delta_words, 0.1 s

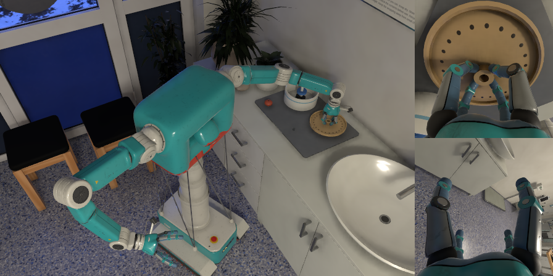R -168 1317 660, 92 38 -1, 5 -12 -99, 126, tips 0 -73 123, 72 0 123, 0 72 123, -72 0 123. L 610 1393 1420, -1 100 1, 44 1 -90, 28, tips 0 21 122, 21 0 123, 0 -21 123, -20 0 123. Base. Camera 1442, -2 73 69, 100 3 0

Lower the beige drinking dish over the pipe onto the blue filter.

R right 0 L left 3 up 41 away 5 tipaway 0 close 15t500481490i472500483m500528483r531500481 B500500500
